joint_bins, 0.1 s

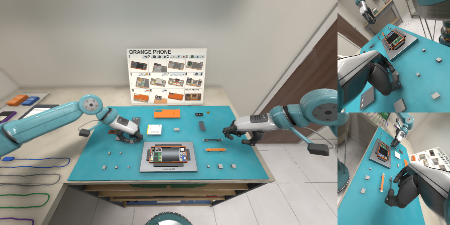R joints 32 67 -16 130 91 -74 -20, 385 -243 96, 0 0 -100, 41 91 0, 14, tips 18 27 106, 18 67 108, 6 43 74. L joints 70 52 -72 105 101 -65 -44, 430 160 11, -9 0 -100, 0 100 0, 4, tips 18 -32 106, 18 -60 108, 6 -44 69. Torso joints 260. Base. Head 0 46. Camera 168 0 466, 70 0 -72, 0 -100 0

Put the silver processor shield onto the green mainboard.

128 128 128 128 128 128 128 37 128 128 128 128 128 128 128 128 128 129 128 129 129 129 127 129 0 128 128 128 128 128 128 128 128 128 128 128 128 128 128 128
